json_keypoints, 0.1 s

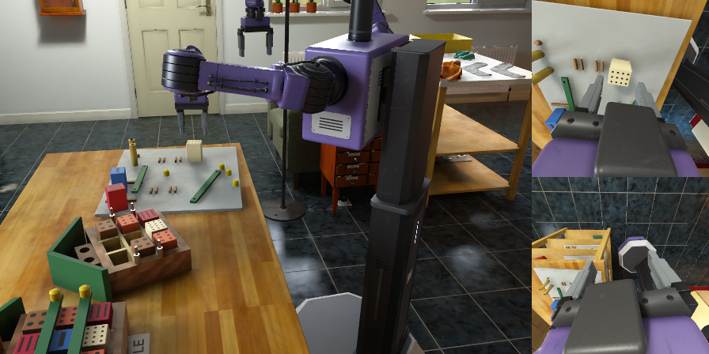R 529 -245 278, 0 0 -100, -62 -79 0, 94. L 496 164 108, -1 0 -100, -85 -52 0, 59. Base. Camera -406 1239 596, 47 -78 -42, -86 -52 0
{"right": {"points": [529.4, -245.3, 397.7, 564.6, -200.3, 277.8, 494.1, -289.9, 277.7]}, "left": {"points": [497.0, 164.1, 227.6, 462.6, 143.8, 107.7, 529.9, 185.0, 107.4]}, "base": [0.0, 0.0, 0.000]}

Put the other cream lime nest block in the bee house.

{"right": {"points": [529.1, -244.7, 397.9, 564.2, -199.7, 277.9, 493.8, -289.3, 277.8]}, "left": {"points": [498.4, 163.5, 225.4, 464.7, 142.9, 105.4, 532.0, 184.0, 105.3]}}
